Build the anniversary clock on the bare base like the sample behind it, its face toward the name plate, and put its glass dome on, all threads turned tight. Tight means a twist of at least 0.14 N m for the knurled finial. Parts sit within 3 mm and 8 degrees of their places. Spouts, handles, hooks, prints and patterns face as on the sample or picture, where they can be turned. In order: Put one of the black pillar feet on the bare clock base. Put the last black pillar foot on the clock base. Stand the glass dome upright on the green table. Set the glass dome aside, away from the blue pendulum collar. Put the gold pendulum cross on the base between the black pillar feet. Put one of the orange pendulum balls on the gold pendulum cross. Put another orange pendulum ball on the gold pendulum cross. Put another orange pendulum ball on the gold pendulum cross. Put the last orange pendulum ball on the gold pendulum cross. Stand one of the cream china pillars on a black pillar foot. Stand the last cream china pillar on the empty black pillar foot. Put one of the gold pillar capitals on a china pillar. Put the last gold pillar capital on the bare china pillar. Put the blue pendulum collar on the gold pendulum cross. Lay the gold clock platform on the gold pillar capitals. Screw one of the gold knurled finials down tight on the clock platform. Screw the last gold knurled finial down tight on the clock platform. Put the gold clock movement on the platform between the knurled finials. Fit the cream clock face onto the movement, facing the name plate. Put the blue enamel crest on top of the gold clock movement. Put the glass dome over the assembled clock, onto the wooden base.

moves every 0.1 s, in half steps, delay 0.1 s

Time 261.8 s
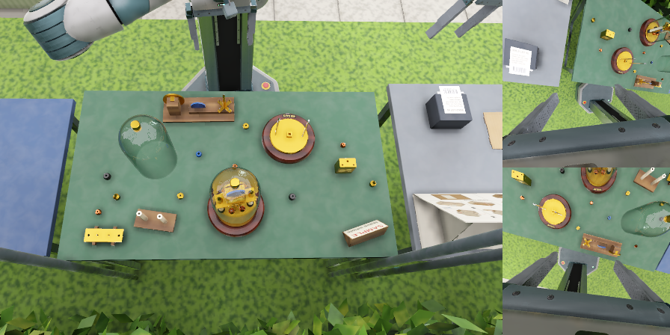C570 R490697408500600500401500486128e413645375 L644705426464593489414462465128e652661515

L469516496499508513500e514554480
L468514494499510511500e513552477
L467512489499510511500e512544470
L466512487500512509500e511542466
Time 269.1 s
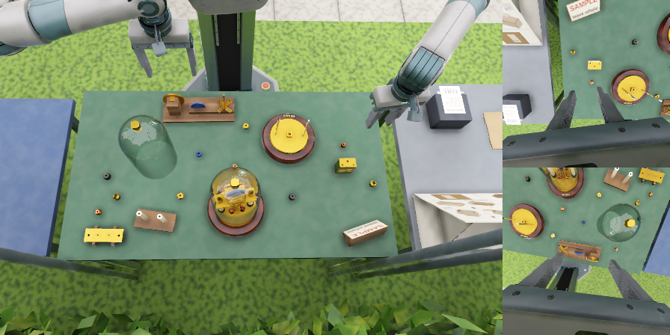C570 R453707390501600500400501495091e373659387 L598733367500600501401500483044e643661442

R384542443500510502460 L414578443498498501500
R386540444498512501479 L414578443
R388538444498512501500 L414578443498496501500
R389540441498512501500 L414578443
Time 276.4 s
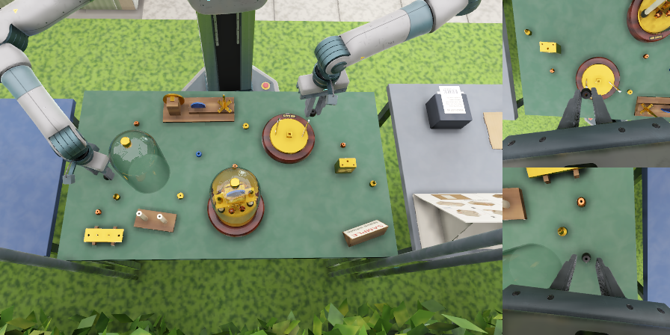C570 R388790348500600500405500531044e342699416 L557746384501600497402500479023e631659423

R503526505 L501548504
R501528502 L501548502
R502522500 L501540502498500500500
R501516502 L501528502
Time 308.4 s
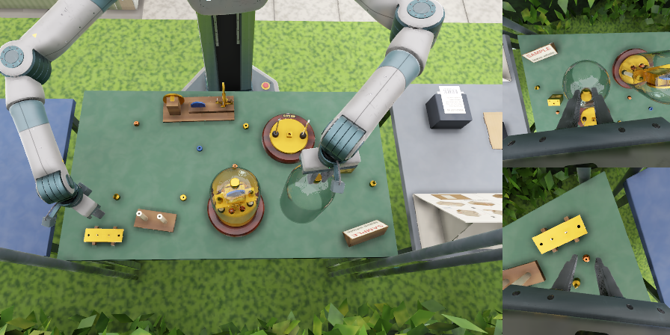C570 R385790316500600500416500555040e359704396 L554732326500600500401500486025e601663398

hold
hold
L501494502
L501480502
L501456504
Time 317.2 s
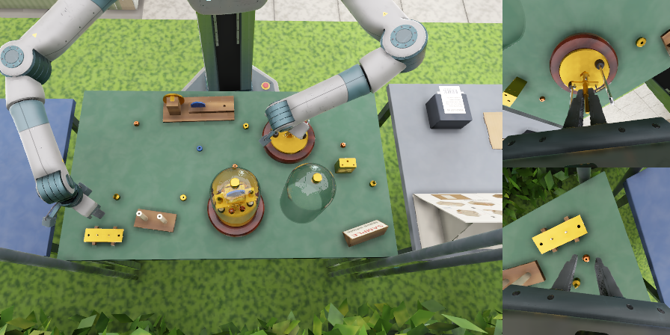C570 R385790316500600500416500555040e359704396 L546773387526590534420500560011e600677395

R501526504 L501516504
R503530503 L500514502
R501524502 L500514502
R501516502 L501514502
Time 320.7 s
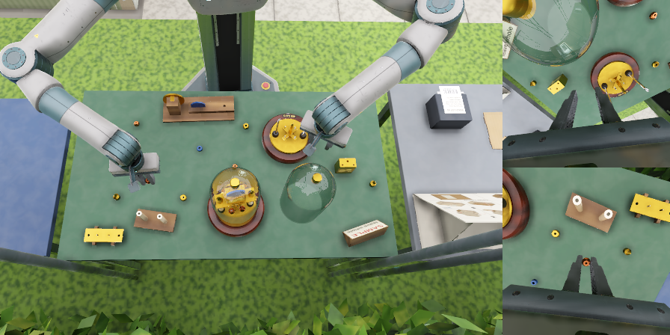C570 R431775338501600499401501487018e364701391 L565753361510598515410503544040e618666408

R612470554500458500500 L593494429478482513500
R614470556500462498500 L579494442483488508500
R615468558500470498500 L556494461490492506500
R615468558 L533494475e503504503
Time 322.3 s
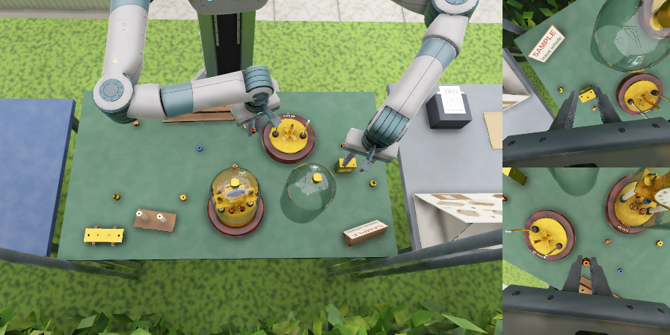C570 R514754373500600500410500455018e430695366 L587752344500600500405500531040e628669417

R606488531
R604502531
R584534526
R551572517
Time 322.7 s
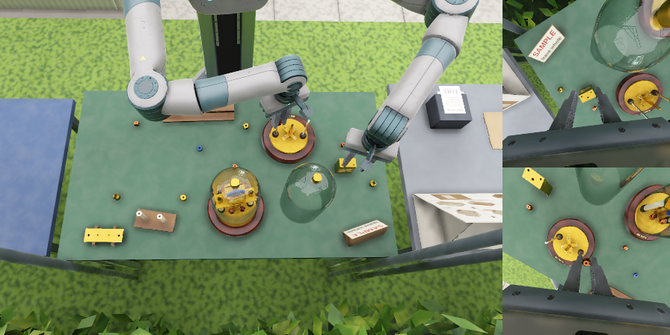C570 R533752379500600500410500456018e450693367 L587752344500600500405500531040e628668417

R518594509
R501592502
R496570501
R496552501
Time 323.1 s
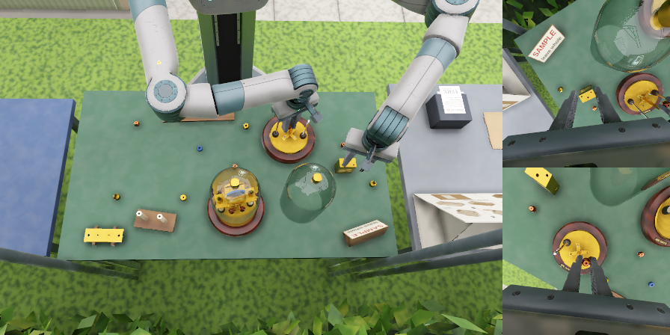C570 R541765381501600501411501455018e456700370 L586752344500600500405500531040e628668417

R496556501
R496556501
hold
hold
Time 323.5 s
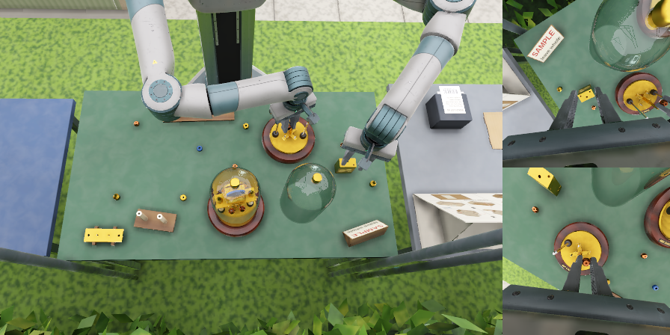C570 R540765381504600502411505455018e454702370 L586752344500600500405500531040e627669416

hold
R502500499500500500500 L502502499
hold
hold
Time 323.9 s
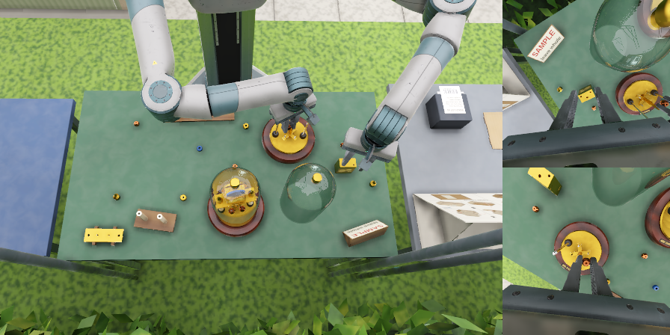C570 R541765381505600503411506455018e454702369 L586753344500600500405500531040e627669416

hold
hold
L495494505
hold
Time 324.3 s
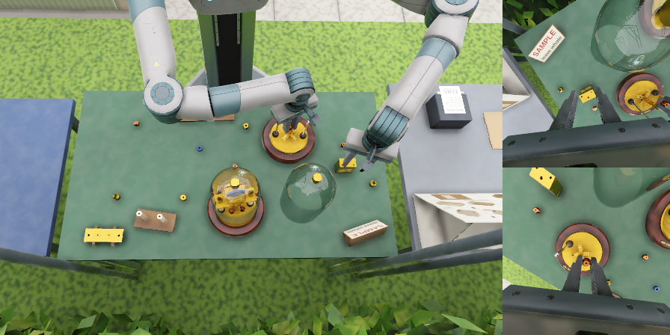C570 R542765380505600503411505455018e454701369 L587752344500600500405500531040e628669417

hold
R496488501
R496478501500502500500
R498468501500512502500
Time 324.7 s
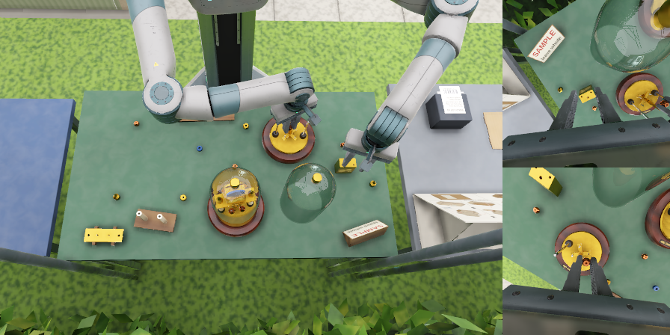C570 R541765380504600503411505455018e454701369 L586752344500600500405500531040e628669417

R497466503500526502500
R497470503500536502500
R498472501500540502500
R498476501501542502500
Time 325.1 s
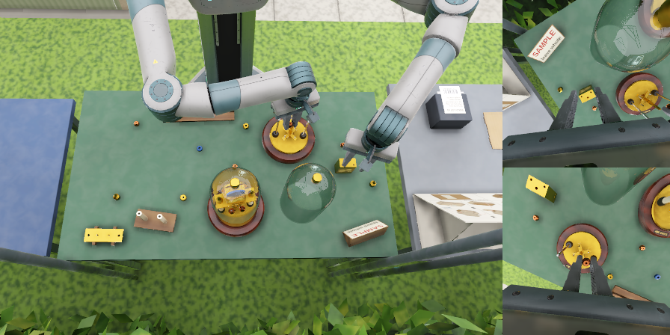C570 R541759380504600502405504470018e454698369 L586752344500600500405500531040e628669417

R496476501501542504500
R496478501501544504500
R496478501499544504500
R497480503500544502500
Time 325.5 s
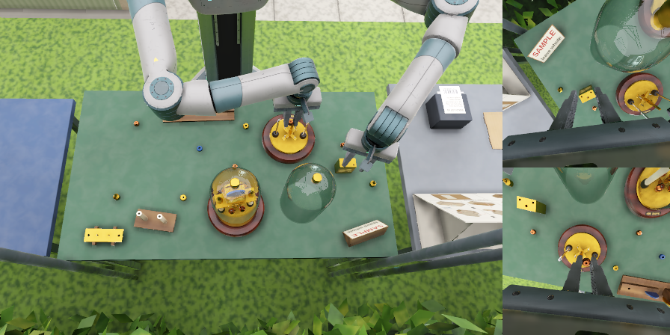C570 R541755380502600502400502496018e456696369 L586752344500600500405500531040e628669417

R495480503500544502500
R495480503500542502500
R493484502500542502500
R493496502498542501500
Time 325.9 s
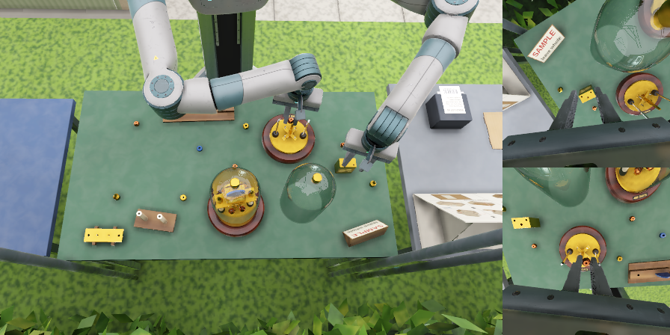C570 R541752380501600501403500522018e456694369 L586752344500600500405500531040e628669417

R491510502498544501500
R493522502498542501500
R493528502500538502500
R495538503500526502500e503534505
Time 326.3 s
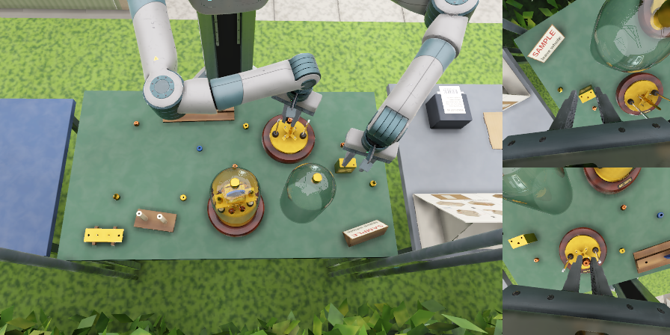C570 R540754380500600500412500547018e456695369 L586752344500600500405500531040e628669417

R498544501
R497538503
R498526501
hold
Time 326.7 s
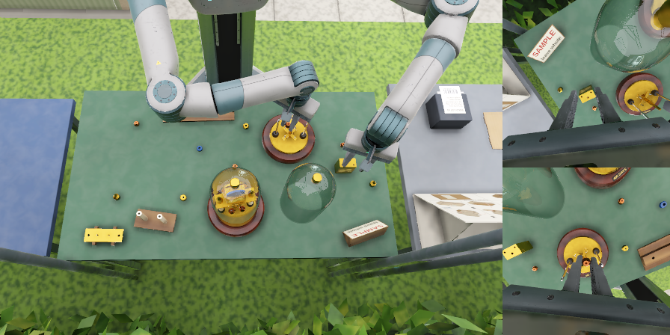C570 R539761380499600500416499555018e456700370 L586752344500600500405500531040e628669417

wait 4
R498498501
R494498500
hold
hold
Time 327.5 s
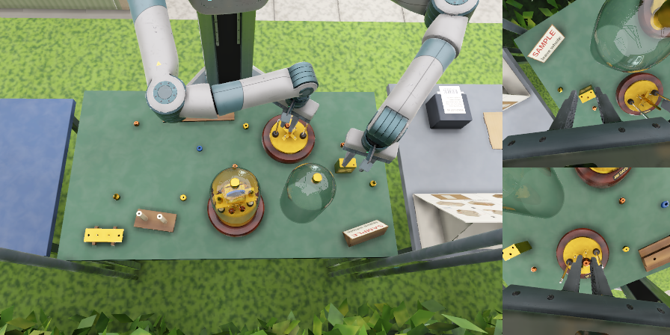C570 R539763380499600500416499554018e456701370 L586752344500600500405500531040e628669417

R497498503
hold
hold
R501524504
R505550505
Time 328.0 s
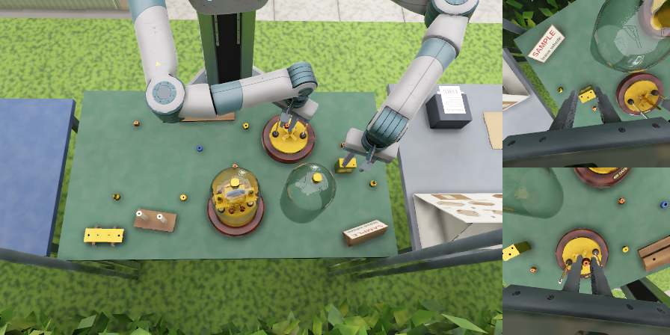C570 R539763380499600500416499554018e456701370 L586752344500600500405500531040e628669417

R503572505
R501576502
R498562501
R498544501
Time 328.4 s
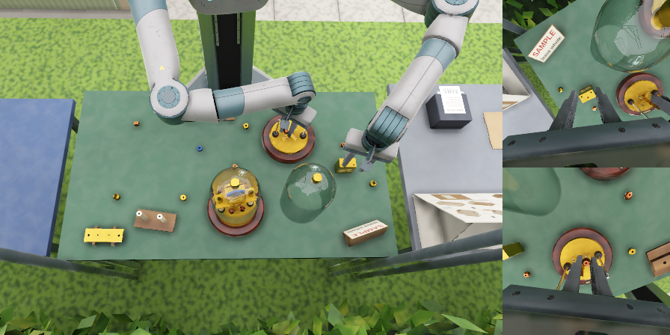C570 R540775381499600500416499554018e456707371 L587752344500600500405500531040e628669417

R498524501
R498518501
R498518501
R498520501
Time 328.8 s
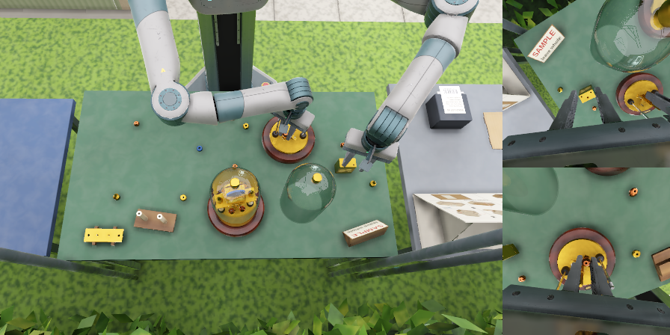C570 R540780381499600500416499554018e456711372 L586752344500600500405500531040e628669417

R498516501
R498510501
hold
hold
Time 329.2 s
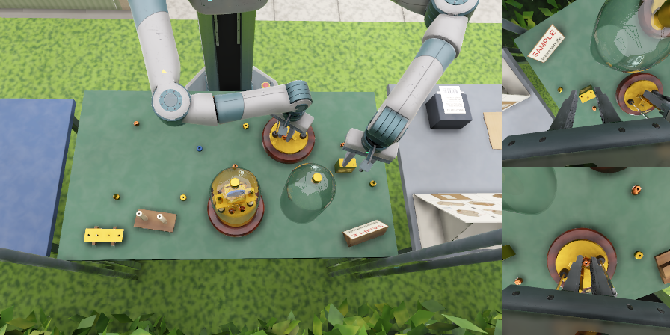C570 R540783381499600500416499554018e456713372 L586752344500600500405500531040e628669417

hold
R498500501500500500510
R498500501500500500506
hold
R500498502
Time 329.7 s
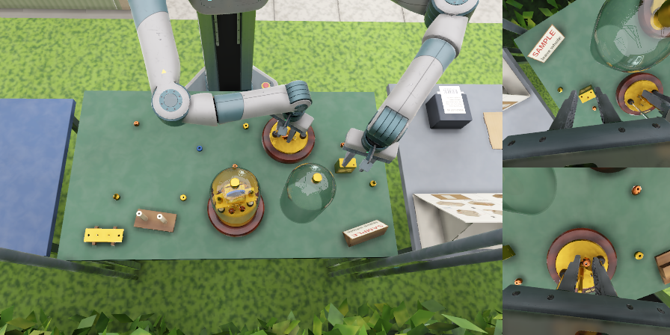C570 R540784381499600500416499554024e456713372 L586752344500600500405500531040e628669417

R500488502
R500474502
R498446501
R498416501
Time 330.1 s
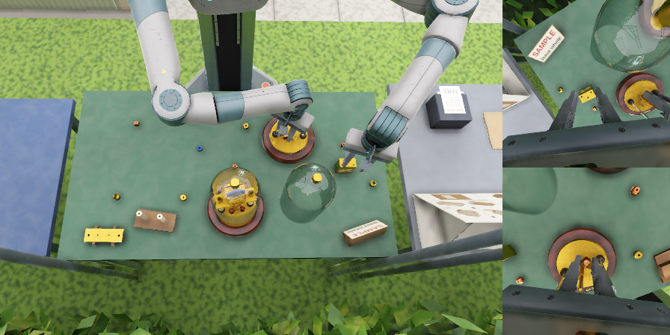C570 R540780381499600500416499554024e456711372 L586752344500600500405500531040e628669417

R498394501
R498386501
R498398501
R496414499500498500500
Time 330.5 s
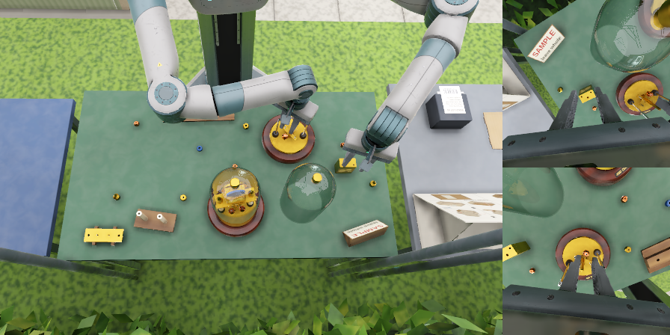C570 R540763381499600500416499554024e456702370 L586752344500600500405500531040e628669417

R490442489500494500500
R479472476500492500500
R456502472500490500516 L497490503
R426520481500486500500e430524490 L495476503
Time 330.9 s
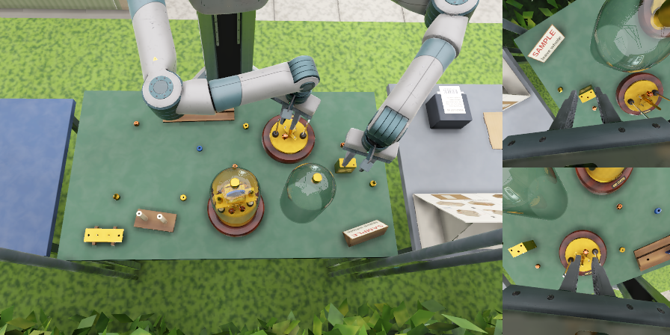C570 R538754378499600500414499552024e455695369 L587752344500600500405500531040e628669417

R403530498500482500500 L485460517
R390532511500478500500 L468446537498500500500
R383530520500476500500 L452454560
R379530522500474500500 L439472577498500501500
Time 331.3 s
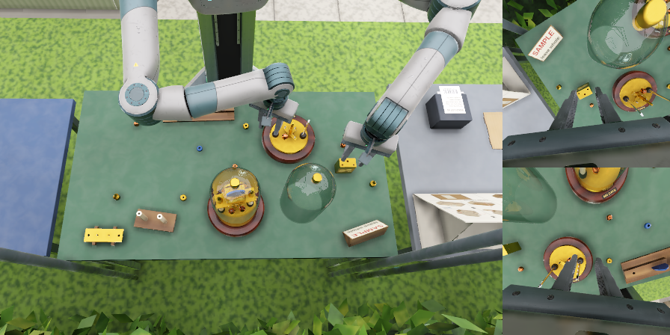C570 R522760377500600499409500542040e441699367 L583746347500600499405500531040e628666418

R374532525502472500500 L427500584498500501500e511490515
R370534524502470500500 L415518583498500501500
R370532524502468500500 L401530572498500501500
R370532524500466500500 L389536556498500501500
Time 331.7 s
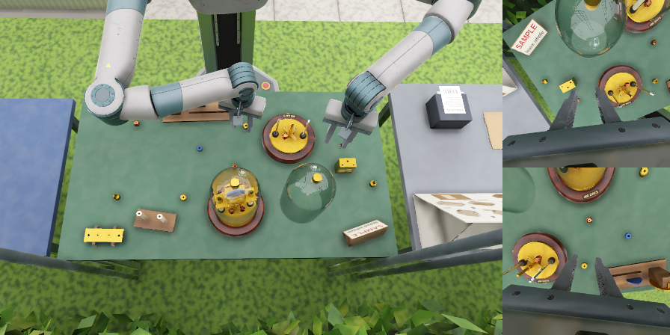C570 R497766382500600499403500522040e413704369 L568747363500600497405501531040e630663421

R370532524500466500500 L381538538497500503500
R372532525501466502500 L377538520e433508431
R372532525501466502500 L375538503497502503500
R372532525500466502500 L374538492496502501500
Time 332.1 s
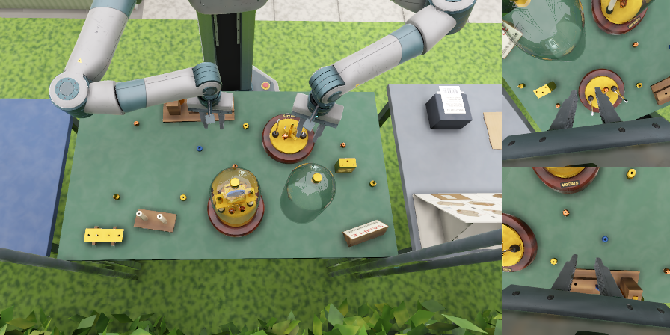C570 R477771385500600499400500504040e395705374 L550753367499600495405500531040e624665414

R372534525500468500500 L376538485495500503500
R372532525500468500500 L375536478495500503500
R372532525500468500500 L378538475495500503500e396530432
R372532525500470500500 L380540475495500503500e390530437
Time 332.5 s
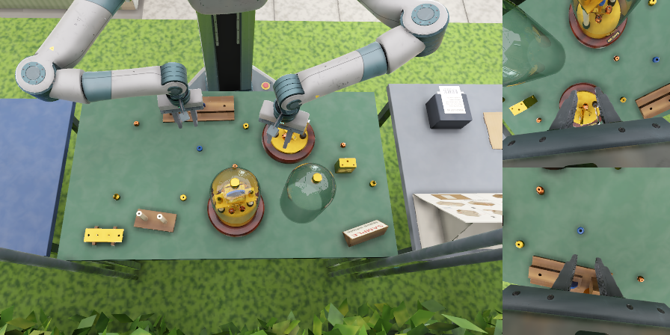C570 R454777389501600499401501484040e372706386 L528760364498600493405500531040e607668400

R374532525500472500500 L385548474495500503500e396532446
R374532525500474502500 L390560478495500503500
R376530526500474502500e403472613 L402574479
R376530526500476502500e410462617 L420590483496500501500
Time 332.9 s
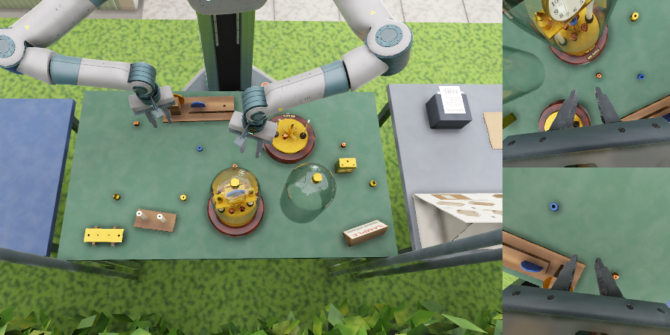C570 R431784393501600499406501467040e350703405 L507769359497600491405500531040e588673390

R387528523500482500500e428466610 L443594487
R404524521500486500500 L467586493496500501500
R432516514 L485564496
R458508510 L498540500
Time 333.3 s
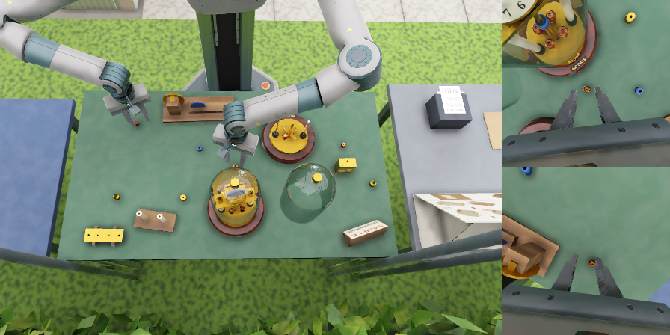C570 R412789397501600499410501456040e336698426 L497785357497599489405501531040e575685385

R478504505 L500520502
L501508502
hold
hold
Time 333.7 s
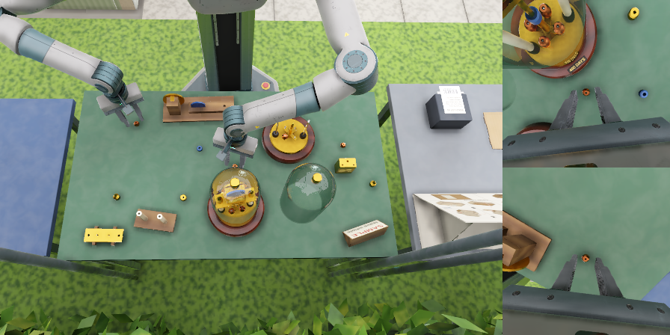C570 R407790397501600499410501455040e333696432 L496790357497599489405501531040e574689385

hold
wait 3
R505498503
hold
R505498503
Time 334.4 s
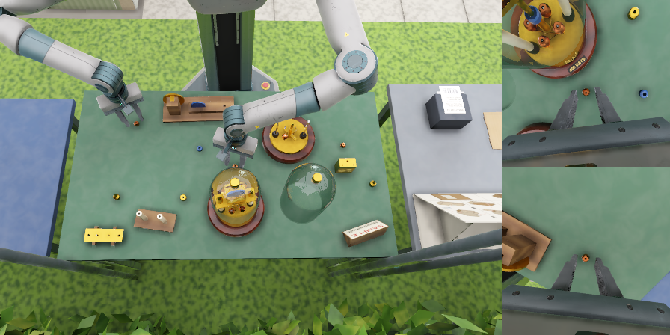C570 R407790397501600499410501456040e333696431 L497790357497599489405501531040e574689385

hold
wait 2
L501506502
L503516503
L503526503
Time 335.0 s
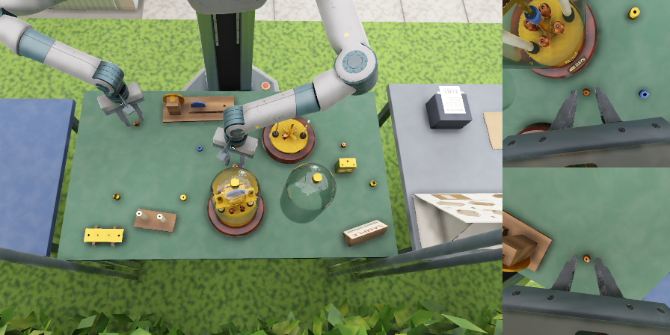C570 R408790398501600499410501456040e334696431 L497790357497599489405501531040e574689385

L503530503
L503524503
L503516503
hold
